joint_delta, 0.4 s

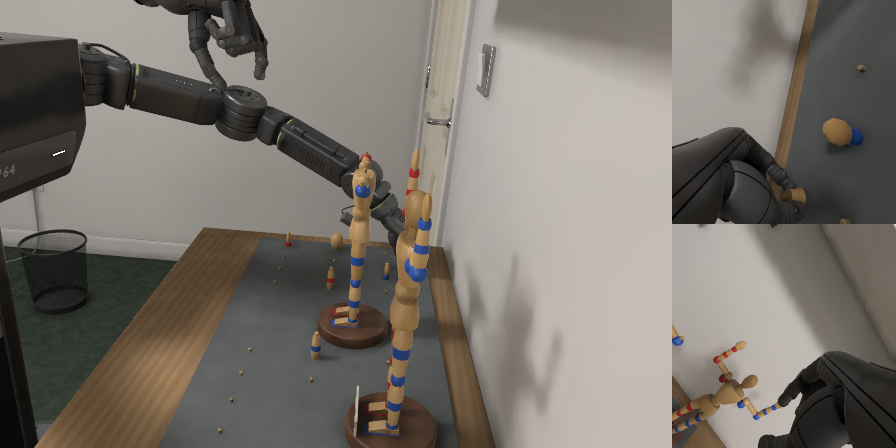R joints 145 46 -116 113 77 -65 53, 539 -168 456, 38 -18 -91, 91 25 33, 18, tips 13 18 105, 13 61 105, 5 36 62, -9 34 55, -18 33 50. L joints 75 35 -99 47 74 -29 -6, 714 345 30, 15 34 -93, -91 41 0, 4, tips 13 -26 105, 13 -49 106, 5 -37 57, -9 -34 52, -18 -34 47. Torso joints 670. Base. Camera 769 -742 538, -18 91 -38, 97 22 6

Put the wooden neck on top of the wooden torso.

R500500500501500500500501t500500500i500500500m500500500l501500499 L600546467665425405640496t500494498i501506499m500500500r500500500l500500500 B500500500
